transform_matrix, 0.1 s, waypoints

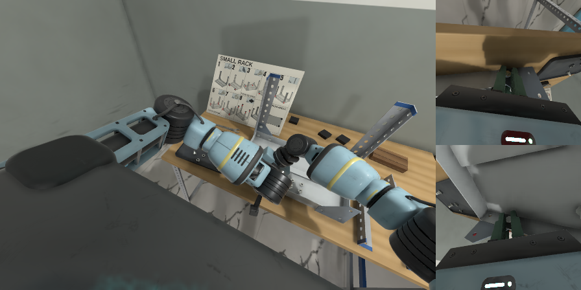R 494 66 24, -24 50 -83, -1 -86 -52, 12. L 460 69 23, 44 31 -84, 1 94 35, 12. Base. Head 28 49. Camera 133 36 575, 58 31 -75, 47 -88 0
right matrix: 0.970 -0.005 -0.243 0.494 0.122 -0.855 0.504 0.066 -0.211 -0.518 -0.829 0.024; gripper: 0.012
left matrix: -0.898 0.006 0.440 0.460 0.160 0.936 0.313 0.069 -0.410 0.352 -0.842 0.023; gripper: 0.012
base: 0.000 0.000 0.000
head: 0.494 0.850

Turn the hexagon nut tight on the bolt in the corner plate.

right matrix: 0.971 -0.016 -0.238 0.494 0.112 -0.853 0.511 0.067 -0.211 -0.522 -0.826 0.025; gripper: 0.000
left matrix: -0.900 0.018 0.436 0.460 0.224 0.876 0.428 0.068 -0.374 0.483 -0.792 0.021; gripper: 0.000
head: 0.487 0.850
